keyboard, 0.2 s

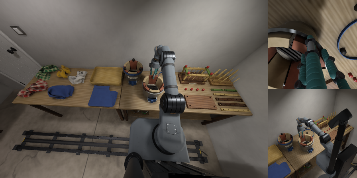R 217 761 664, 0 99 -11, 6 11 99, 44. Base. Camera 950, 0 84 54, 100 0 0

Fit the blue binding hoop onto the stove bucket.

> r11 w1
